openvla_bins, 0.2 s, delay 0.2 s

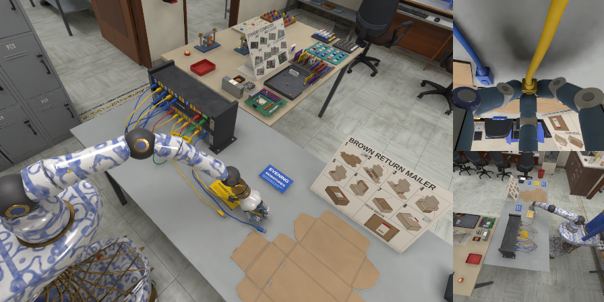R 149 264 986, 54 69 48, 68 -70 22, 7, tips 0 -14 145, 13 8 146, -4 2 145. Base. Camera 944, 8 -64 -77

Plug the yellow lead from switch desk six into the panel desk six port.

129 125 124 128 128 128 0 128 130 127 126 126 127 130 127 126 128 128 128
